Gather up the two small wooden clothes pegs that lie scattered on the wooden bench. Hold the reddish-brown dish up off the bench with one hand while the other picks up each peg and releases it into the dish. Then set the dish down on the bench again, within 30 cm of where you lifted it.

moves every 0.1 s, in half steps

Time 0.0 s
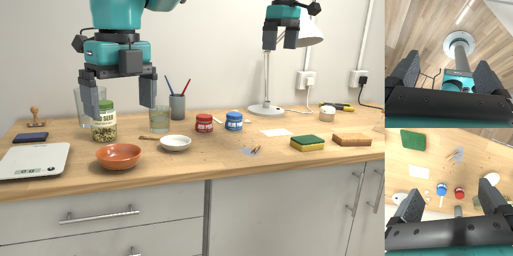C519 R561522473500600500426500433094 L470541375500600501574499567094

L500500500500500500460
L497506507502500499460
L491514518503498498460
L481528535505496497465
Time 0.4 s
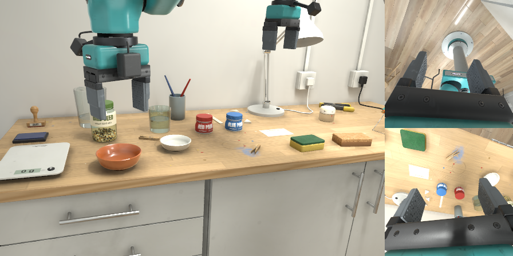C519 R561522473500600500426500433094 L469543378501600502574498567066

L471544554507494493500
L464556568509492492500
L462560575510490490500
L462560575510490490500
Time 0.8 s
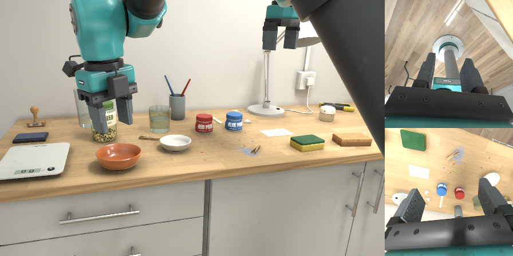C519 R561522473500600500426500433094 L461555393508599509569488572045

L460562576512492492500
L459560574512492492500
L462560575512490492500
L462560575510490490500
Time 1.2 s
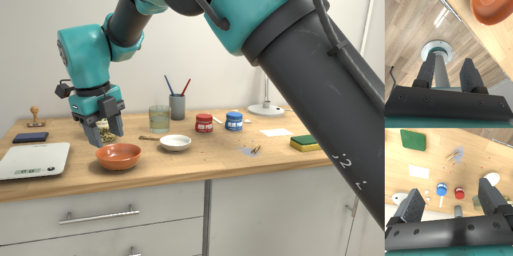C519 R561522473500600500426500433094 L453568409513598517563478575045

L460560576510492490500
L459560574512492492500
L462558572512492492500
L469546558510492493500
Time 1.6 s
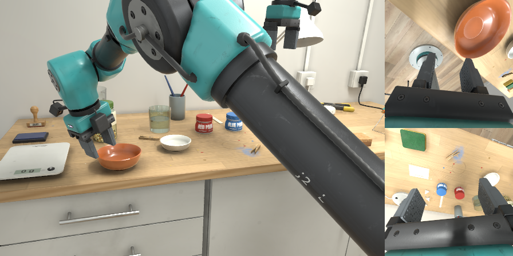C519 R561522474500600500426500433094 L445581425519595525557468576045

L480532541507494495500
L489516522
L497506509502500499500
hold
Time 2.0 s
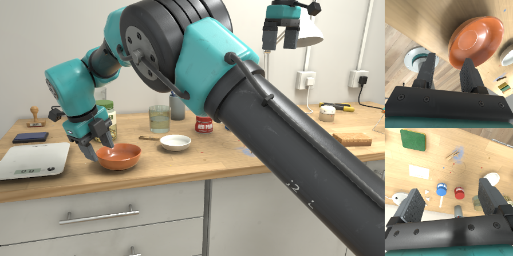C519 R561522473500600500426500433094 L443584429520594528555466576045

L499500498
hold
hold
L497508507
L493516515
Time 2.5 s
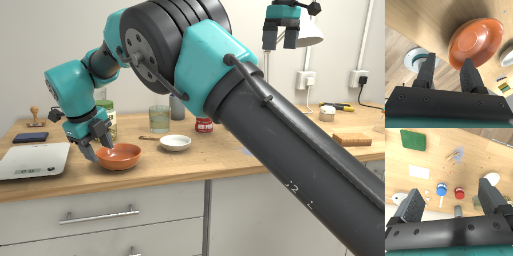C519 R561522473500600500426500433094 L442585430520594528555466576045

L496528519
L501536519
L503534515
L503526508
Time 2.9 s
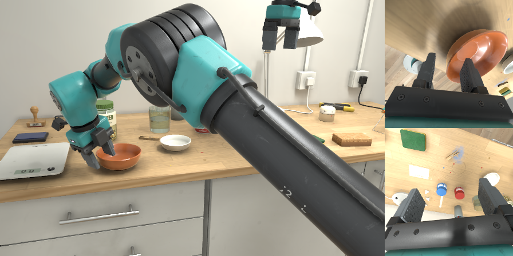C519 R561522473500600500426500433094 L442592433520594528555466576045

L502512503
hold
hold
L500500500500500500460
L500500500500500500460
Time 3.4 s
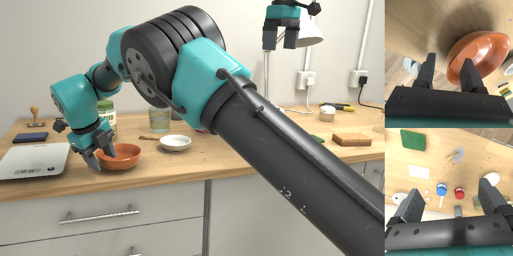C519 R561522473500600500426500433094 L442593434520594528555466576040

L500502500500500500460
hold
L500500500
hold
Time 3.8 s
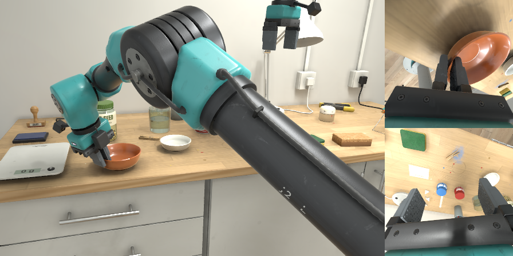C519 R561522473500600500426500433094 L443593434520594528555466576008

hold
hold
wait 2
R498516501500508500460 L500484500500498500500
R495532503500518500460 L503464501
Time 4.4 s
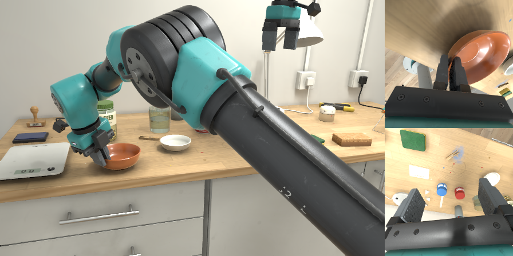C519 R560522474500600500426500433094 L443593434520594528555466577007

R495548506500528500460 L521438505498498501500
R493556507500534500460 L541424510497496499500
R493562507500536500460 L569438518497496499500
R492562506500536500500 L581468519497496499500
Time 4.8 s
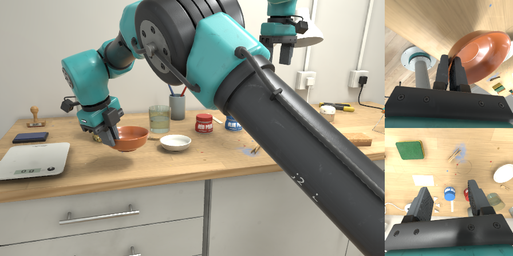C519 R559535475500600500411500454057 L451579436519595527552467579007

R492562506500536500500 L572488516
R492560506500536500500 L547496509500498500500
R492562506500536500500 L522498504
R493562507501536502500
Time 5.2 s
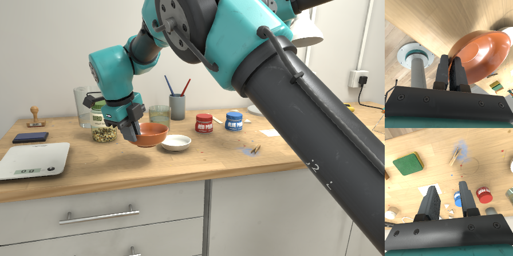C519 R557548476500600500402500480035 L462577438518595526551468580007

R491562508501536502500
R493560507500536500500
R492562506500536500500
R492560506500536500500
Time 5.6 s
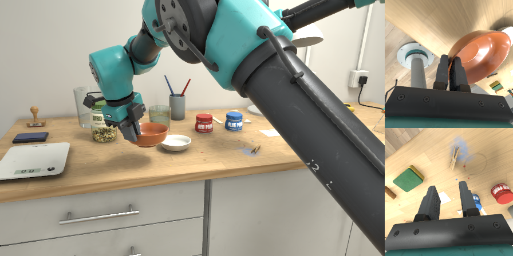C519 R556562478500600500400500507035 L462577438518595526551468580007

R492562506500536500500
R493562507500536500500
R493562507500536500500
R492560506500536500500
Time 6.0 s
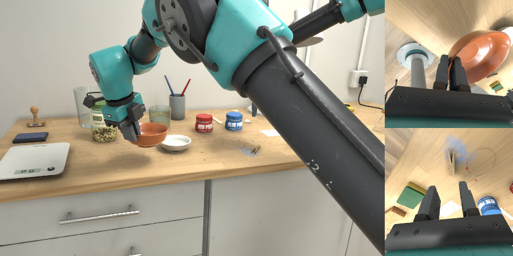C519 R554575479500600499406500534035 L462577438518595526551468580007

R493550505501530502500
R496538505501522502500
R497522502500512500500
hold
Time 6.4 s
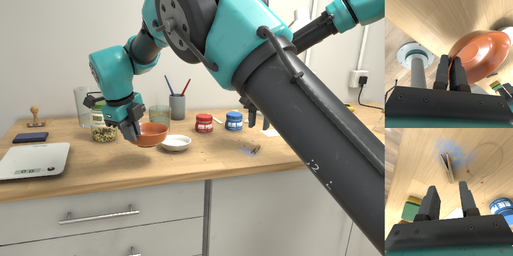C519 R553584480500600500413500550035 L462577438518595526551468580007

hold
hold
R500510500500498500500
R502524499500494500500
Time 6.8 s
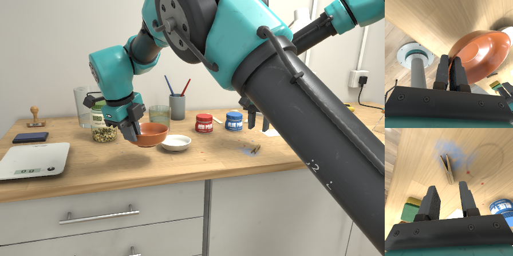C519 R553585480500600500413500549035 L462577438518595526551468580007

R502548499500488500500
R499564498500486500500
R499566498500490500500
R500554500
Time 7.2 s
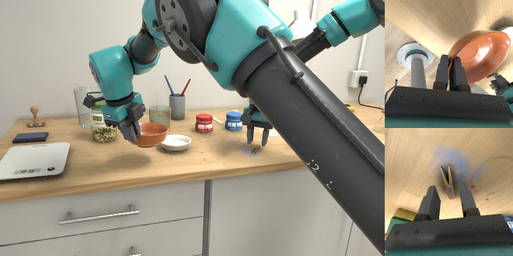C519 R553596479500600499409500542035 L462577438518595526551468580007

R500540500
R500526500
R500512500
hold
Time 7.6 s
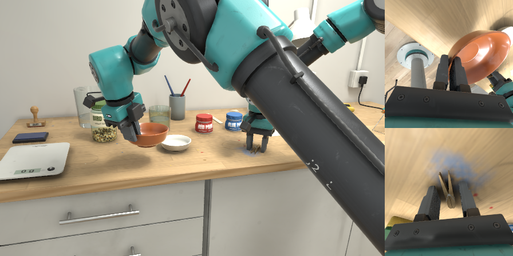C519 R553602479500600500409500542035 L462577438518595526551468580007

R500504500500500500465
hold
hold
hold
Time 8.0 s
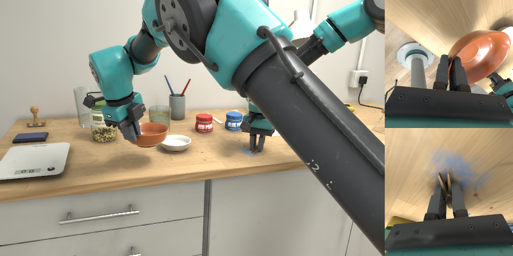C519 R553602479500600500409500542014 L462577438518595526551468580007

hold
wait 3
R500486500498504501500
R500466500496508501500
R499432498493516500500
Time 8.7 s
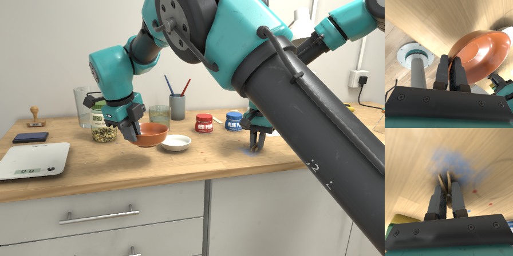C519 R553599479499600498410500544013 L462577438518595526551468580007

R499408496489522498500
R494392495487526499500
R485390493484528499500
R473398489484530499500
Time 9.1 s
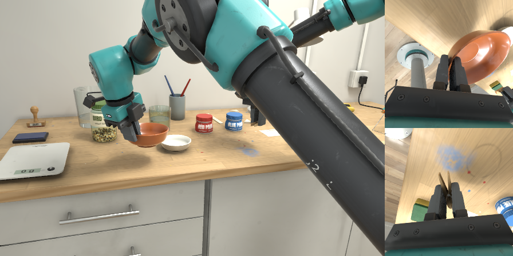C519 R551577478499599490420506560013 L462577438518595526551468580007

R459408487484532499500
R443422484483534500500
R428438479482534498500
R411456476482534498500
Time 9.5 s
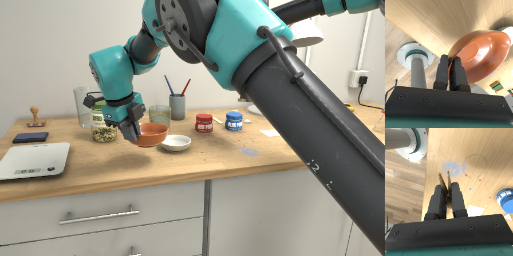C519 R540560475496598478438515577013 L462577438518595526551468580007

R400472474483532500500
R396490472486530500500
R391502473487528499500
R390508474487526499500
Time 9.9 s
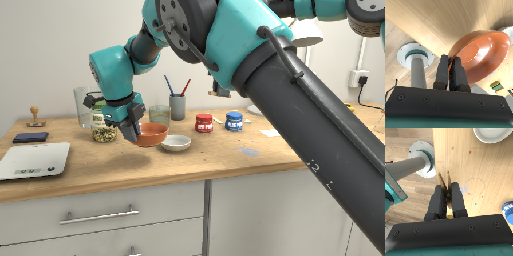C519 R517557469491595469457524587013 L462577438518595526551468580007

R391510473487526502500
R391512473487526502500
R396512472487526499500
R400516472487526499500
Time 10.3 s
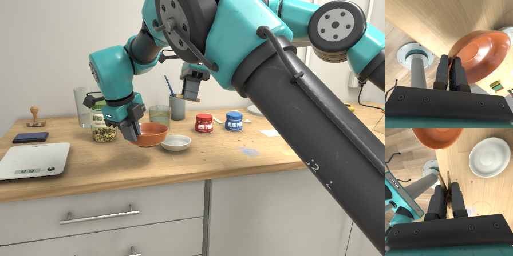C519 R494559464485591462475533591013 L462577438518595526551468580007

R406518473488524501500
R419532471488524501500
R432548464488524501500
R447560461488524501500
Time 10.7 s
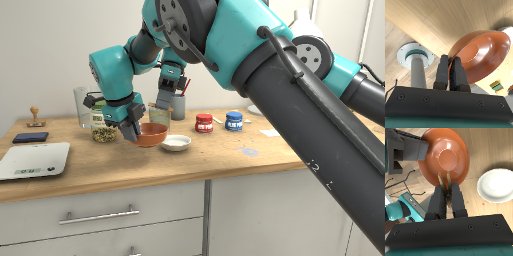C519 R476565457477588458491541591013 L462577438518595526551468580007

R461570461490522500500
R476560468493518500500
R484546477493514500500
R492524488496508501500
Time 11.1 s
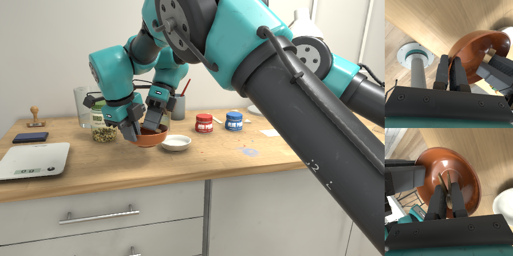C519 R469578450472585456504547588013 L462577438518595526551468580007

hold
hold
hold
R500500500500500500513
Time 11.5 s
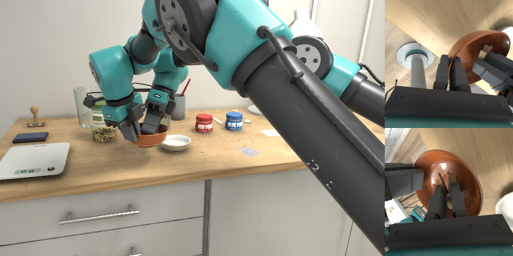C519 R469579449471585455505548588013 L462577438518595526551468580007

hold
hold
hold
hold
R503490505503500501500
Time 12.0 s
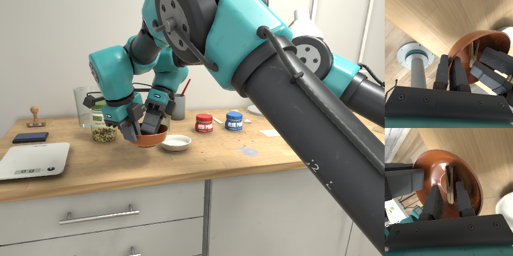C519 R469579449471585455505548588026 L462577438518595526551468580007

R506476513507502503500
R503452525513506505500
R493430536518508509527
R472426534522508511500
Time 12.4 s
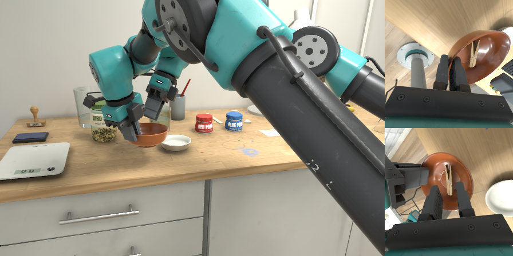C519 R469567456465587466506538592031 L462577438518595526551468580007

R447440525524508510500
R441470524527510511500
R457496539529512514500
R481516564529512514500
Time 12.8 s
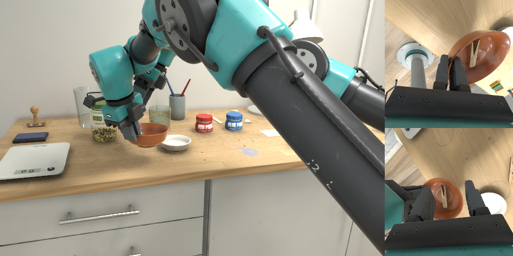C519 R459562463456589487511520597053 L462577438518595526551468580007

R503538583528510512500
R522552592525510512500
R535558590521508510500
R541556584518508509500
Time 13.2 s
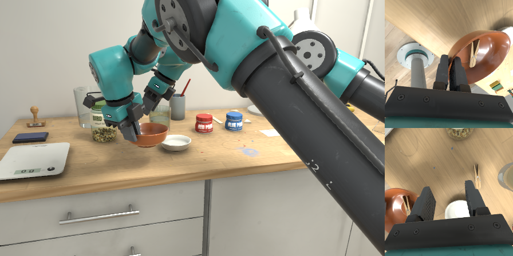C519 R464572482449586505516504599053 L462577438518595526551468580007

R543556580520508508500
R537546567517506508500
R523530545512504506500
R513516523
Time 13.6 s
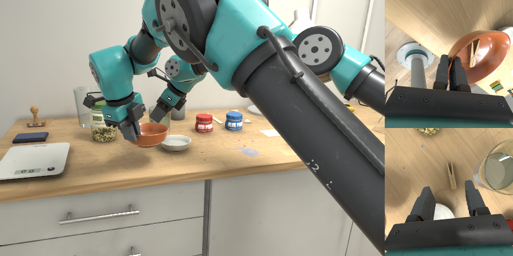C519 R471581494445582516520495598053 L462577438518595526551468580007

R505508507503502501500
hold
hold
R494510499501498497496
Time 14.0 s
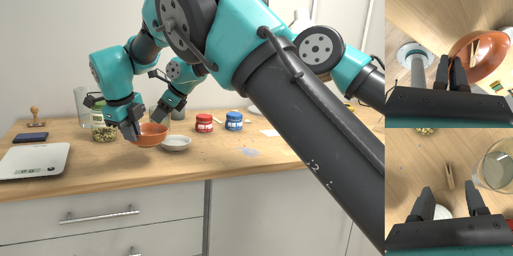C519 R471581494445582517521494598053 L462577438518595526551468580007

R487524499499498496500
R473548499499496491500
R463562499499494488500
R461566500499496491500
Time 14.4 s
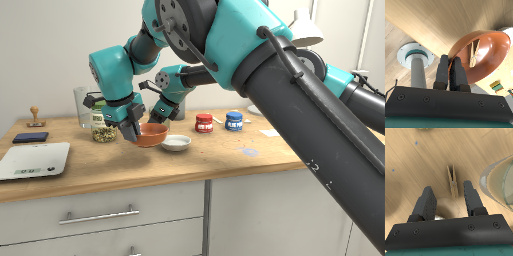C519 R464592494450585514517493598049 L462577438518595526551468580007

R469554504
R477540506
R485524503
R494512502
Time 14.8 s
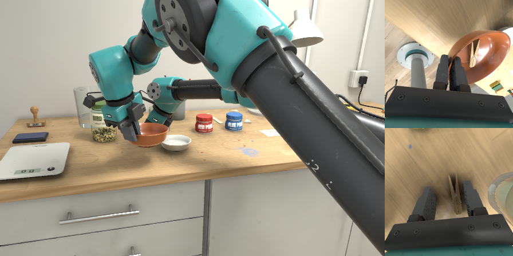C519 R460599495451586514517493598049 L462577438518595526551468580007

hold
hold
R498500501500500500460
R498500501502500499460
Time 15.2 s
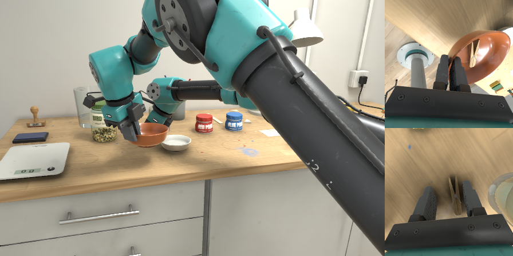C519 R460599495451586514517493598042 L462577438518595526551468580007

R500500500502500499460
R500500500500500500462
R500500500
hold
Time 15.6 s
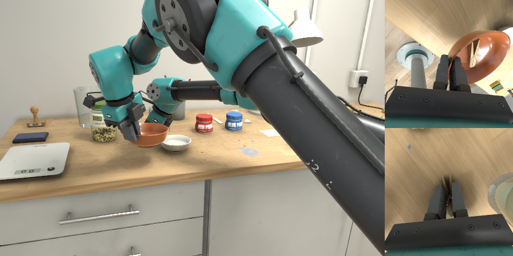C519 R460599495451586514517493598014 L462577438518595526551468580007

hold
hold
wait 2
R508486497497500499500
R518470495494500499500
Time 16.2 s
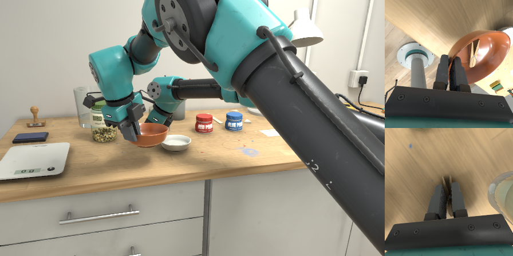C519 R461598495451586514517494598013 L462577438518595526551468580007

R532442490491500501500
R543426485486500500500
R551410482484500501500
R552410481486500500500
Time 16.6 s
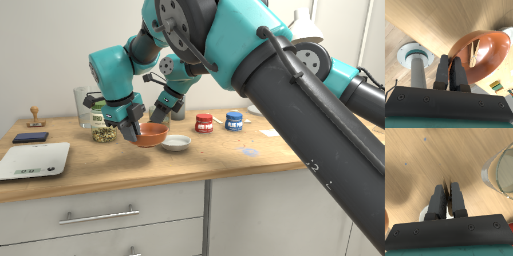C519 R470581491450586505517504598013 L462577438518595526551468580007

R553408478486500500500
R550410473483500500500
R549408462480500499500
R541416450478500500500
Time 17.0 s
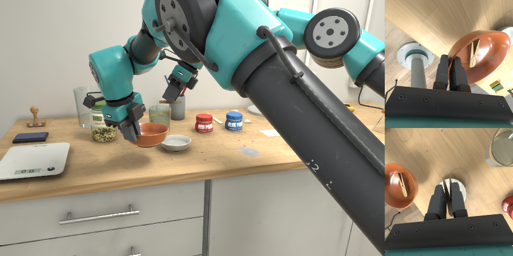C519 R481562485450586495518516597013 L462577438518595526551468580007

R523440428476502500500
R501470410473502499500
R479502403476500500500
R464528408478500500500
